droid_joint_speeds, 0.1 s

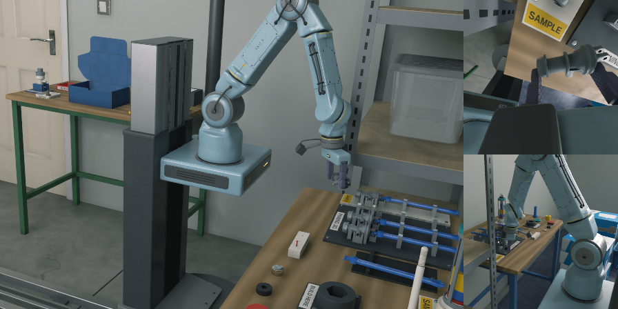R joints 5 27 -12 130 19 23 -81, 449 -93 68, 10 2 -99, 60 -80 4, 64. Torso joints 511. Base. Camera 639 -1493 566, -32 89 -31, 93 36 7

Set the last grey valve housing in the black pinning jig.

[0.23, 0.19, 0.10, -0.45, -0.75, 0.41, -0.76, 0.22, 0.000, 0.000, 0.000, 0.00]
